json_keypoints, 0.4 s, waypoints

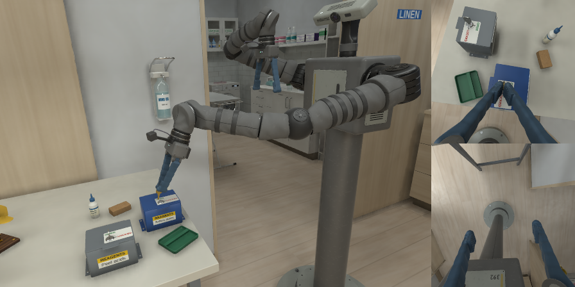R 327 -94 398, 0 0 -100, 11 -99 0, 124. L 799 70 133, 43 3 -90, 7 -100 0, 1. Camera 878 872 521, -30 -90 -30, -94 33 -5
{"right": {"points": [327.0, -94.1, 517.9, 318.8, -22.3, 398.1, 335.0, -165.3, 397.7]}, "left": {"points": [747.7, 66.5, 241.2, 799.7, 59.9, 132.8, 798.2, 80.5, 132.8]}}

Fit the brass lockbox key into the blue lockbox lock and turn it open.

{"left": {"points": [745.5, 65.8, 242.2, 798.0, 59.2, 134.0, 796.4, 79.6, 133.9]}}
